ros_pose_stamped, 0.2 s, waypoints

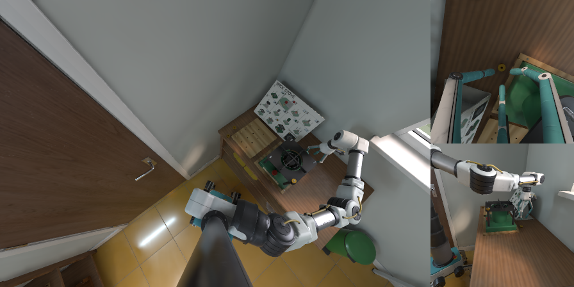R 585 -477 103, -1 0 -100, -80 60 1, 42, tips 0 -28 199, 24 14 200, -23 13 200. Base. Camera 34 11 1135, 34 15 -93, 39 -92 -1
pose: {position: {x: 0.5851, y: -0.4769, z: 0.1027}, orientation: {x: 0.446, y: -0.895, z: -0.003, w: 0.002}}
gripper: {position: 0.0421}
thumb: {thumb_x: 0.0000, thumb_y: -0.0275, thumb_z: 0.1993}
index: {index_x: 0.0240, index_y: 0.0140, index_z: 0.1999}
middle: {middle_x: -0.0235, middle_y: 0.0134, middle_z: 0.1995}
base: {forward: 0.0000, left: 0.0000, turn_left: 0.000}

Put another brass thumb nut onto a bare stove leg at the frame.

pose: {position: {x: 0.5861, y: -0.4771, z: 0.0529}, orientation: {x: 0.446, y: -0.895, z: 0.001, w: -0.001}}
gripper: {position: 0.0422}
thumb: {thumb_x: 0.0000, thumb_y: -0.0276, thumb_z: 0.1993}
index: {index_x: 0.0240, index_y: 0.0141, index_z: 0.1999}
middle: {middle_x: -0.0236, middle_y: 0.0134, middle_z: 0.1995}
base: {forward: -0.0001, left: 0.0000, turn_left: 0.000}
